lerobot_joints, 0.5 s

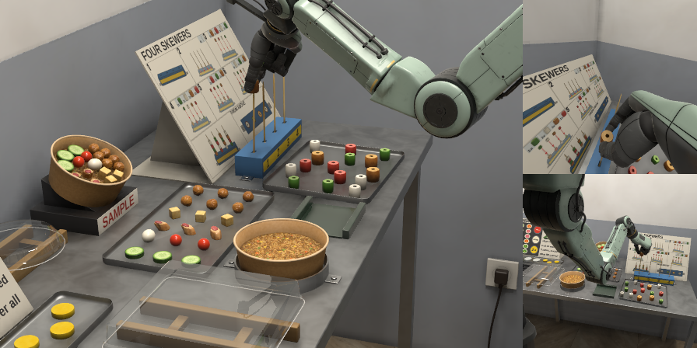R joints -20 35 88 -31 -91 77, 782 149 195, 36 22 -91, 53 -85 0, 8, tips 20 36 148, 21 74 150, 8 54 76, -14 51 68. Torso joints 636. Base. Camera -542 1154 672, 73 -56 -38, -62 -79 -2
{"j1.pos": -19.6, "j2.pos": 35.3, "j3.pos": 87.8, "j4.pos": -31.0, "j5.pos": -90.9, "j6.pos": 76.8, "grip.pos": 7, "thumb_x.pos": 20.1, "thumb_y.pos": 36.3, "thumb_z.pos": 148.1, "index_x.pos": 21.2, "index_y.pos": 74.0, "index_z.pos": 149.6, "middle_x.pos": 8.1, "middle_y.pos": 53.9, "middle_z.pos": 75.6, "ring_x.pos": -13.6, "ring_y.pos": 50.9, "ring_z.pos": 67.9, "t1.pos": 635.8, "forward.pos": 0.0, "left.pos": 0.0, "turn_left.pos": 0.0}

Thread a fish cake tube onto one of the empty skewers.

{"j1.pos": -19.7, "j2.pos": 31.2, "j3.pos": 81.4, "j4.pos": -31.4, "j5.pos": -81.7, "j6.pos": 82.5, "grip.pos": 0, "thumb_x.pos": 21.7, "thumb_y.pos": 50.2, "thumb_z.pos": 144.2, "index_x.pos": 23.3, "index_y.pos": 60.3, "index_z.pos": 145.5, "middle_x.pos": 8.0, "middle_y.pos": 53.9, "middle_z.pos": 75.5, "ring_x.pos": -13.6, "ring_y.pos": 50.6, "ring_z.pos": 68.3, "t1.pos": 635.8, "forward.pos": 0.3, "left.pos": 0.0, "turn_left.pos": 0.0}
